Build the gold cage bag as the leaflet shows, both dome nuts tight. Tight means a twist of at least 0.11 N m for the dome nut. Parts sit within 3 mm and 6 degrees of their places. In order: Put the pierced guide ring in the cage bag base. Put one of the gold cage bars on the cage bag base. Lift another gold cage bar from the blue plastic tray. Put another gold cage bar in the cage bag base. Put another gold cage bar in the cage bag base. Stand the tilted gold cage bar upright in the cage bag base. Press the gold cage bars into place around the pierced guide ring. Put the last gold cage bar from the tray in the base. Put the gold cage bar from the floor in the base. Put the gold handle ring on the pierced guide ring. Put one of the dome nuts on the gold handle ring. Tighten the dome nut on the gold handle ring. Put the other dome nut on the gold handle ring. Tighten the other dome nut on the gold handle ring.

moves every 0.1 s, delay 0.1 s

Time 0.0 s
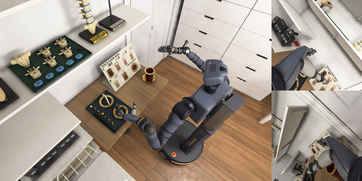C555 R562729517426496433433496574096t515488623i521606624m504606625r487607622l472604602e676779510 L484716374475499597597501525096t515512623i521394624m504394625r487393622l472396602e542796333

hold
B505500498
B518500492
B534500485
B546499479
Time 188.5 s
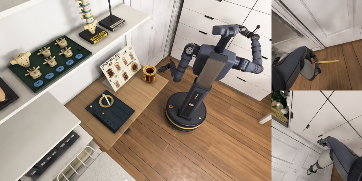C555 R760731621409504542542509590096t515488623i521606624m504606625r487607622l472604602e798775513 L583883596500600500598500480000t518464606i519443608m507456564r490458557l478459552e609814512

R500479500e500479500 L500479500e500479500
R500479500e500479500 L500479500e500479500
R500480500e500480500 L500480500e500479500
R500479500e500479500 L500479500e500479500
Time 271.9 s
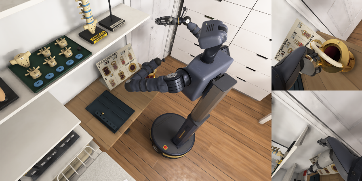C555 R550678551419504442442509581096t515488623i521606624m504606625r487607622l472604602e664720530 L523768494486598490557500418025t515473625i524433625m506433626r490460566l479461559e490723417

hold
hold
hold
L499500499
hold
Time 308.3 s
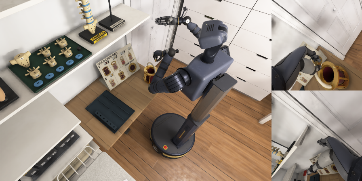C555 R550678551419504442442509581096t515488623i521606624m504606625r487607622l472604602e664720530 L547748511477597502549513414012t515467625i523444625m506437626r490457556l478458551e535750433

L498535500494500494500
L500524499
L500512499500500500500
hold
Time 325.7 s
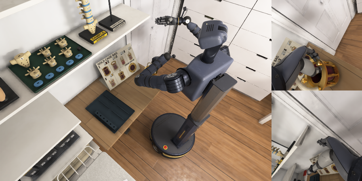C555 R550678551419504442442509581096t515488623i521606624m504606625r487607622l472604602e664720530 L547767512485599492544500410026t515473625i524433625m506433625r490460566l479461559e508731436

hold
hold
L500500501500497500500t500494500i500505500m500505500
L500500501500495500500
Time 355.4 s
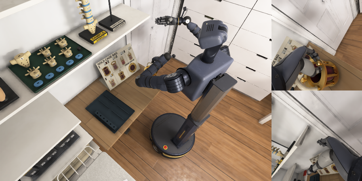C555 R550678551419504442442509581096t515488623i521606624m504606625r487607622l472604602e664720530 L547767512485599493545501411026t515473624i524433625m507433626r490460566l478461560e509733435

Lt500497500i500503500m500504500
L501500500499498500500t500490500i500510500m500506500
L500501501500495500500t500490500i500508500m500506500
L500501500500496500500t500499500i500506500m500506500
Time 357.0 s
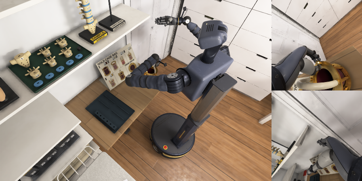C555 R550678551419504442442508581096t515488623i521606624m504606625r487607622l472604602e664720530 L547768511485598510442499419012t516466624i525441625m506439625r490460559l479461554e490716425

L498500500500538499500
L498500500500536499500
L498499500500534499500t499475489i496514494r500499499l500499499
L499500500500532499500
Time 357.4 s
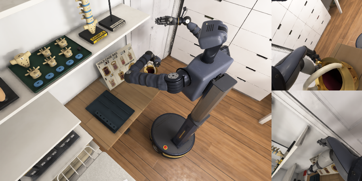C555 R550678551419504442442508581096t515488623i521606624m504606625r487607622l472604602e664720530 L546768511492598516408499462011t518466624i525441626m504440625r490459557l478460552e489711428

L499500500500530499500t497476490i496516493m501513493l500499499
L499499500500530500500r499499499
L499499500500530500500
L499499501500530500500e515494523
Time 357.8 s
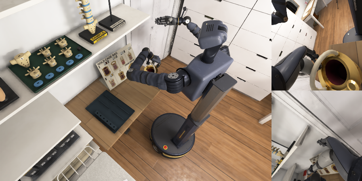C555 R550678551419504442442509581096t515488623i521606624m504606625r487607622l472604602e664720530 L546768511501598517400500506011t519465623i524439626m505440625r490458556l478459551e494712435

L499499501500530500500t495477491m501512494r500499500
L499499501500527500500
L499499500500516500500t491478491i496519493
L499500500501506501500
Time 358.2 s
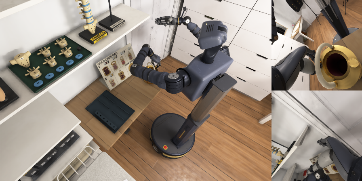C555 R550678551419504442442509581096t515488623i521606624m504606625r487607622l472604602e664720530 L546768511509598515411501546010t522464623i524438626m505441625r490457556l478458551e501710445

Lt489478490
hold
Lt492485494i498514495m500508496
L500499501t498495499i500504499m500503499
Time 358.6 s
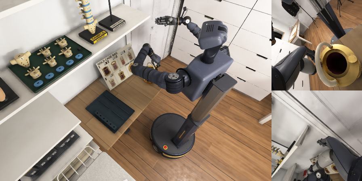C555 R550678550419504442442508581096t515488623i521606624m504606625r487607622l472604602e664720530 L546768511509598515414500551011t521464623i523438626m505440625r490457556l478458551e501710446

Lt501500500i500498500m500499500
Lt501502500i500497500m500498500
Lt500503500i500497500m500497500
Lt499504500i500496500m500496500
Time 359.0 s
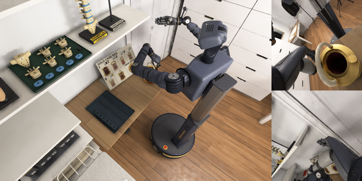C555 R550678551419504442442509581096t515488623i521606624m504606625r487607622l472604602e664720530 L546768512509598515414500551015t522466624i524435626m505438626r490457556l478458551e501710446

Lt496506500m501495499r500500503l500501501
Lt495505500i500499499m501497499r500502506l501502505
Lt495503500r500501504
Lr500502505
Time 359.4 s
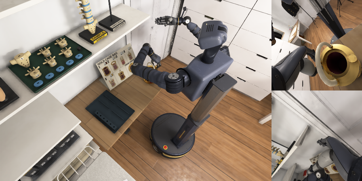C555 R550678551419504442442509581096t515488623i521606624m504606625r487607622l472604602e664720530 L546768512509598516414499551025t519472624i524432626m506433625r490458559l478460552e501710446

Lr500501504l500500504
Lt499501500r500502503
L500500499500499500500r500500502l501501502
L500500499500495500500r500500502l501500501
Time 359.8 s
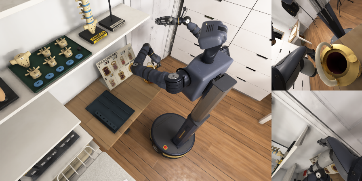C555 R550678551419504442442509581096t515488623i521606624m504606625r487607622l472604602e664720530 L546768512509598516414499551025t516473624i524433625m506433625r490460564l478461558e501710446

L500500500500490500500l500500501
L500500499500486500500l500500501
L500500499500486499500
L500499499500491499500
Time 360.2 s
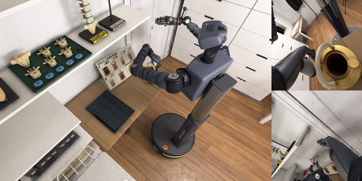C555 R550678551419504442442509581096t515488623i521606624m504606625r487607622l472604602e664720530 L546768512506598516408499539026t516474624i524433625m506433625r490460566l478461559e499711443

hold
hold
hold
L500500500
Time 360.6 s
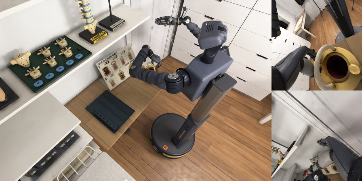C555 R550678551419504442442509581096t515488623i521606624m504606625r487607622l472604602e664720530 L546768511506598517405500532026t516474624i524433625m506433625r490460566l479461560e498711441

hold
L500501500
L500501500
hold
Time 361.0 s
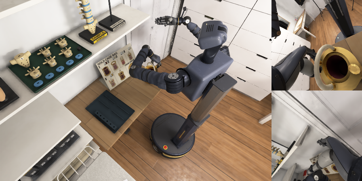C555 R550678551419504442442509581096t515488623i521606624m504606625r487607622l472604602e664720530 L546768511506598517405500532026t516474624i524433625m506433625r490460566l479461560e498711441

hold
L500500499t499497500i500504500m500504500
L501500498t499490500i500511500m500510500
Lt500492500i500508500m500507500
Lt501495499i499502499m500502499r500500499l500500499
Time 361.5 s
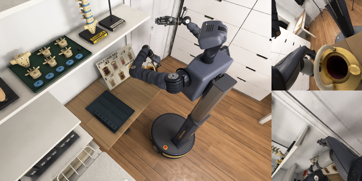C555 R550678551419504442442509581096t515488623i521606624m504606625r487607622l472604602e664720530 L546768511506598517405500532016t515469624i524438626m506438625r490460566l479461560e498712441

Lt502485495i498504497m500504497r500500497l500500498
L499501500500501500500t503476490i498510496m500509495l501500497
L500500500500508500500t503476490i498511496m500511495r500500497l501499497e505495508
L500500500500516500500t503476491i498514496m499513495r500500497
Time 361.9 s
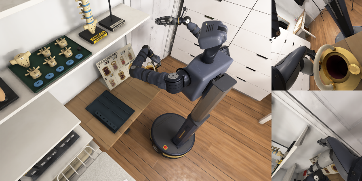C555 R550678551419504442442509581096t515488623i521606624m504606625r487607622l472604602e664720530 L546768511506598517406500534013t515466623i523438625m506438625r490460564l479461557e498712441

L500500500500520500500r500500497l501499498
L500500499500521500500t501477491i498514495r500500497l500500498
L500500500500521501500m500511495r500500497l500500498
L499500500500519501500
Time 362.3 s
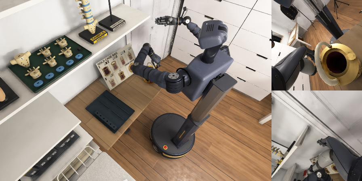C555 R550678551419504442442509581096t515488623i521606624m504606625r487607622l472604602e664720530 L546768511511598515419500559012t518466623i523438625m505441625r490460560l479460554e503710447

L499500500500512500500t498477490r500499497l500499498
hold
Lt495478491i498516494l500499498
hold
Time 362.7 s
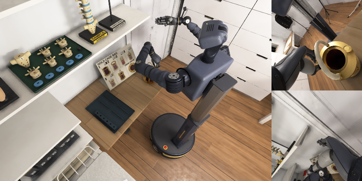C555 R550678551419504442442509581096t515488623i521606624m504606625r487607622l472604602e664720530 L546768511513598513429500570011t520465623i523437625m505441625r490459557l478459552e506709451

L499500499500501500500t493479491r500499499l500499499
L499500499500504500500
L499500500500508500500
L499501500500510500500t492479491r499499499
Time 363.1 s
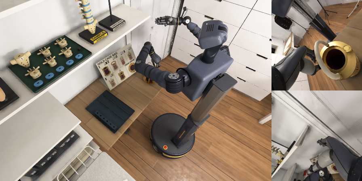C555 R550678551419504442442508581096t515488623i521606624m504606625r487607622l472604602e664720530 L546768511513598512431500573011t520465623i523437625m505441625r490458556l478458551e507709451

L500501501500509500500
L500500501500506501500
Lt491479491r500499500
L500501500500501500500
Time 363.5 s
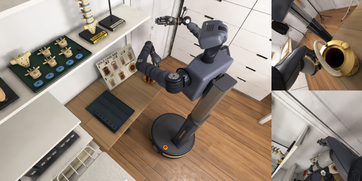C555 R550678551419504442442508581096t515488623i521606624m504606625r487607622l472604602e664720530 L546768511514598511439500579011t520465623i523437625m505441625r490457556l478458551e509708454

Lt490479491i499516494
L499500500500501500500
L500501501500506500500t489479491m501510495
L500501501500511500500i497514496
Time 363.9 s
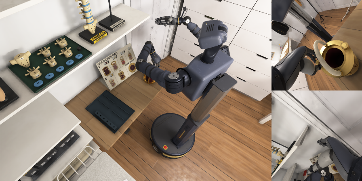C555 R550678551419504442442508581096t515488623i521606624m504606625r487607622l472604602e664720530 L546768511514598511440500580011t519464623i525438625m505440625r490457556l478458551e510708454

L500500501500513500500e510494510
L499500500500513500500t498480492i496514495m500509495
L498500500501508500500t513484495i497512496m500507497
Lt512492498i499504499m499506498
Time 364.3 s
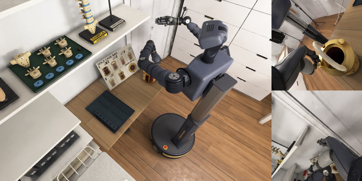C555 R550678551419504442442509581096t515488623i521606624m504606625r487607622l472604602e664720530 L546768511516598508455500589000t504454619i522448622m506444623r490457556l478458551e513706457

Lt511496500i500500501m500505499
Lt509493498i500501500m499507497
Lt508490496i500503499m499510496
L498498500t508488495i499505498m499511495
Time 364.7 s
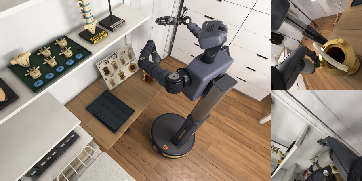C555 R550678551419504442442508581096t515488623i521606624m504606625r487607622l472604602e664720530 L546768511516598508456499590000t510452619i522449622m506443624r490457556l478458551e513706458

L498492500t507489496
L499487500t504512505i501491503m501500501r500503507l501502506
L500485500t504505503i501495502m500502499r500503509l501503508
L501488500t504510505i502494503m500500501r500501505l500502504
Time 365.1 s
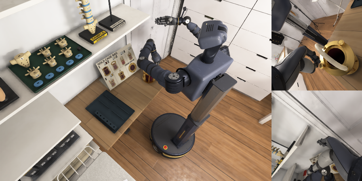C555 R550678551419504442442509581096t515488623i521606624m504606625r487607622l472604602e664720530 L546764511516598508455499589000t512455621i523447623m506443625r490459560l478460554e512705457

L501494500t501506502r500500502l500500502
Lm500499501r500500502l500500502
Lt500502500r500500502l501500502
Lr500500502
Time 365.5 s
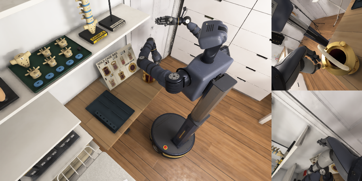C555 R550678551419504442442509581096t515488623i521606624m504606625r487607622l472604602e664720530 L546762511516598508455500589005t515463624i524443625m506443626r490460564l478461559e512704457

L500500499
Ll500500501
hold
L500497500500498500500t500509500i500492500m500491500
L500491500500494500500t500517500i500483500m500483500
L500483499500490500500t500519500i500481500m500481500
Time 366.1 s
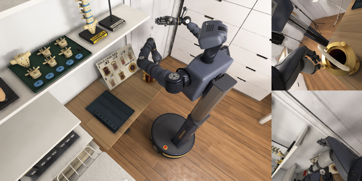C555 R550678551419504442442509581096t515488623i521606624m504606625r487607622l472604602e664720530 L546762511516598508454500589008t515465624i524442625m506442625r490460566l479461560e511704457

L501477499500487500500
L501475499500484500500t500506500
L500475499500483500500
L499475497500483500500
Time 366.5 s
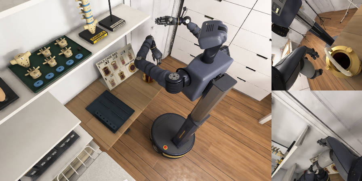C555 R550678551419504442442509581096t515488623i521606624m504606625r487607622l472604602e664720530 L546753511514598511439499579044t515483624i524423626m506423625r490460566l479461560e506701454

L498475495500484499500e481490486
L497475492500484499500
L495476490500484500500
L496480490500486500500
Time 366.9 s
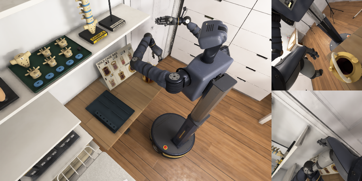C555 R550678551419504442442509581096t515488623i521606624m504606625r487607622l472604602e664720530 L545742509511598514421499562045t515483624i524423626m506423625r490460566l479461560e498698447

L497485493500490499500
L498491496500494499500
hold
hold
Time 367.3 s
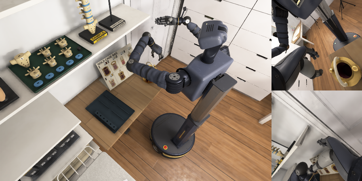C555 R550678550419504442442508581096t515488623i521606624m504606625r487607622l472604602e664720530 L544736506509598516412500548045t515483624i524423626m506423625r490460566l479461560e493696442

hold
hold
L500500499
hold
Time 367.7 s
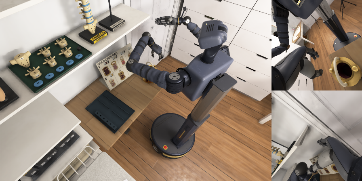C555 R550678551419504442442509581096t515488623i521606624m504606625r487607622l472604602e664720530 L544736506509598516412500548045t515483624i524423626m506423625r490460566l479461560e493696441

hold
hold
hold
hold
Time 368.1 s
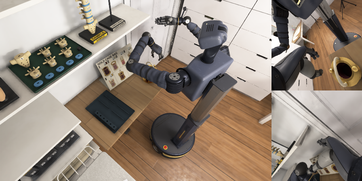C555 R550678551419504442442509581096t515488623i521606624m504606625r487607622l472604602e664720530 L544736506509598516412500548045t515483624i524423626m506423625r490460566l479461560e493696441

hold
hold
hold
hold
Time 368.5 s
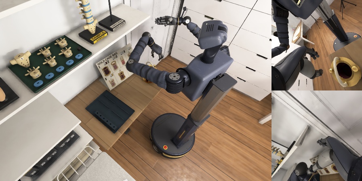C555 R550678551419504442442509581096t515488623i521606624m504606625r487607622l472604602e664720530 L544736506509598516412500548045t515483624i524423626m506423625r490460566l479461560e493696441

done
